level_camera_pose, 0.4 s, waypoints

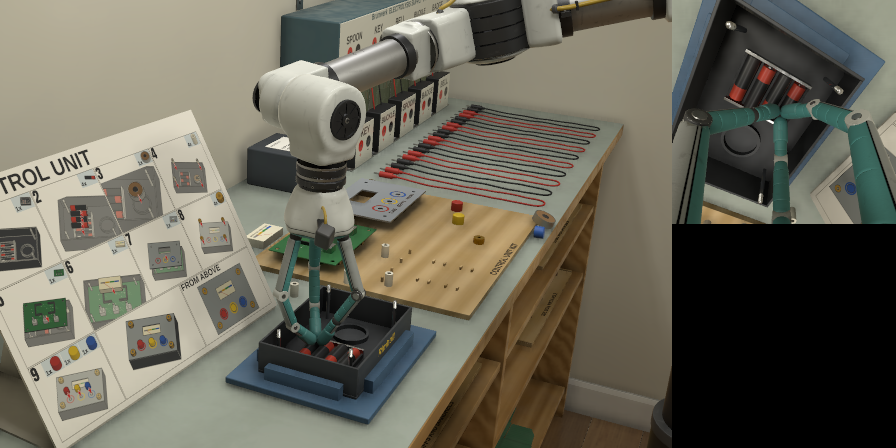R -3 578 1051, -1 100 0, -91 -1 42, 4, tips 0 -12 199, 6 -1 197, -7 0 197. Base. Camera 616, 2 37 93, 100 -5 0
R499644513499600500409499542004t500500500i500500500m500500500 B500500500

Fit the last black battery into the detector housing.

R500648513500600500409500542001t500507500i502503502m499503503
